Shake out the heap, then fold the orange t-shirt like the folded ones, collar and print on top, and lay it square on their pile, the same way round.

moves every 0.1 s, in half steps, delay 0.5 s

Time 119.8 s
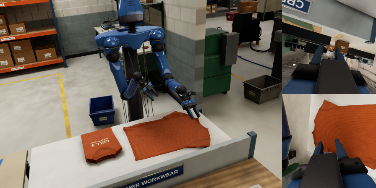C526 R510720680557580483429538440042e444733731 L575718596532554422590509543042e540697719

R459528501495494509500 L497520558503480523500
R483512501 L498514536502488514500
hold
R502498499501500502500
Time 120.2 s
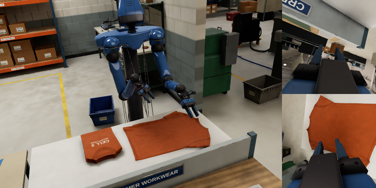C526 R499727680552584483431529434042e437736736 L575722607533560427582520554042e539707726

hold
hold
hold
hold
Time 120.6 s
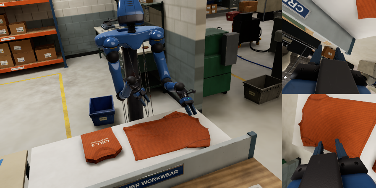C526 R492732680548586483432524431042e434737739 L574725616532566432572530562045e538711730

L501498502
R500502500 L502500504501498502500
R492516497495500504500 L501510522502488510500
R485532496492500506500 L499518542502480519500
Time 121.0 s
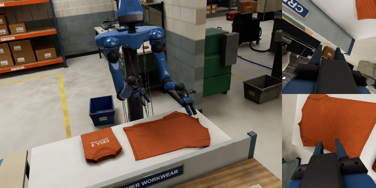C526 R492732680547586483432524431042e434737738 L574725616532566432572529562045e539711730

R481538497490498507500 L497520554502478523500
R477536497489500509500 L496520556502478525503
R475534498491500508500 L495522554502476525500
R474536496491500508500 L495526554503476523500
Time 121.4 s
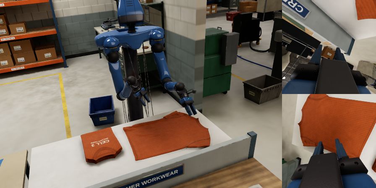C526 R492733680547586483432523431042e434737739 L575725617532567433571530564045e538712731

R473536494491500508500 L495526554503478523500
R472534497491498508500 L494526557502478525500
R470532502492492512500 L493526560502476525500
R466532506496486517500 L492528560503476523500
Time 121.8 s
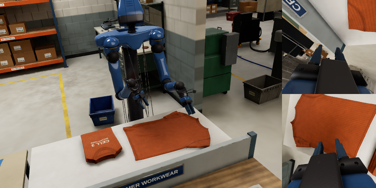C526 R487741679542588476431514429042e429739747 L574730629531573439552540575045e538718737

R459532507497484519500 L489528559503478523500
R454534509497482519500 L489528559502478525500
R450534511499482518500 L490530561502476525500
R449532514499482518500 L489530564503476523503
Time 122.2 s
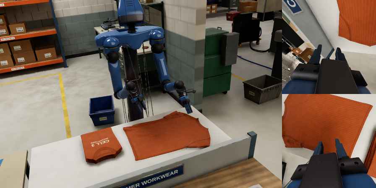C526 R481749678537588471432504427042e425740753 L573736641527579445530547583048e538723744

R450532515497482519500 L488530567504474520500
R450530515497484519500 L487532569506468519500
R452528515499484518500 L486536574508466518500
R454528516499482518500 L484538579507466516500
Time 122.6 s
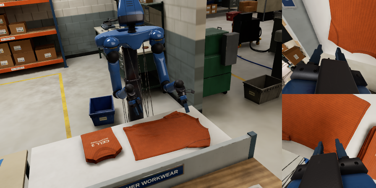C526 R472756680528592473442494419042e422740758 L571742654521585451506549587048e537729753

R463528514499482518500 L483538580507466516500
R469524514498482516503 L483538582507468516500
R475522513500484511500 L483540580507468516500
R480522513503486507500 L480540579507466516500
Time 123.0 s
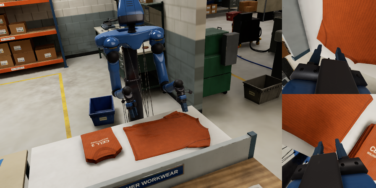C526 R461763683519595475455486412042e419740764 L568749669517589458479545587050e534733763

R481522513504486505500 L481538576507466516503
R481522513506486504500 L481538572507466516500
R481522513506486504500 L482536563507466516500
R484522514504486505500 L481534556507466516500
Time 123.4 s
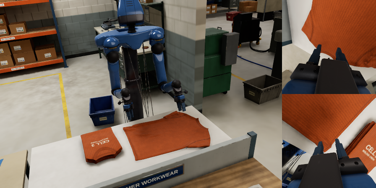C526 R453769686510597477470481407042e418739769 L564758687515593467452536580051e530738776

R484520514504486505500 L483530551507466512500
R484520514506486504500 L486528548506466508500
R486520513506486504500 L487528545506464508500
R485520511506486504500 L486528543508462508500
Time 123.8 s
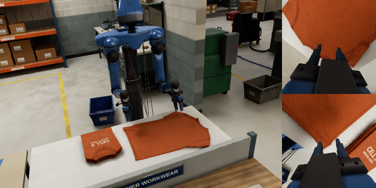C526 R449774689509598482481484403045e417739772 L560767704511596475429525566051e526740788

R485518511506486504500 L487526541507464506500
R488518512504486505500 L486526539505464507503
R489516509504486505500 L486526539505464507500
R489516509507486506500 L487524536505464507500
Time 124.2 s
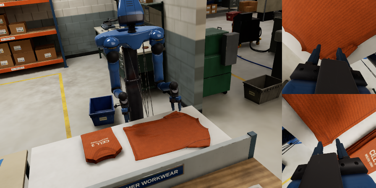C526 R445779692508599486492487401045e417738774 L556773715508598482412515545054e523740797

R490516511507486506500 L488522533505464507500
R491514510504486505500 L490522531508464508500
R492512508504486505500 L491522528508464508500
R492512508506486504500 L492522526505464507500
